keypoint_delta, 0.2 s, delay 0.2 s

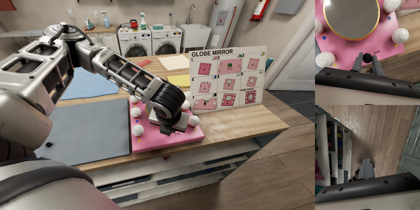R 462 337 -67, 15 98 10, 53 0 -85, 0. L 44 367 266, 10 94 33, 95 1 -31, 27. Base. Head 28 43. Camera 1350, 0 68 73, 100 0 0

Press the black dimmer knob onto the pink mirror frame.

R500500500 L500510501490500503509500497 B500500500
